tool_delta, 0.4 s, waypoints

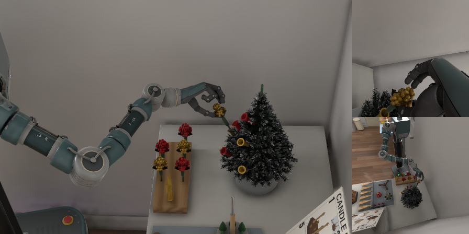R 50 1300 1338, 74 63 -24, 57 -40 72, 39, tips 15 19 124, 24 73 125, 6 74 125, -10 41 60, -22 40 55. Camera 1530, -4 71 71, 100 6 0

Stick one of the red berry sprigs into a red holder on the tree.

R504496458500505504501t501500500i499501500m500500500r500499505l500499504
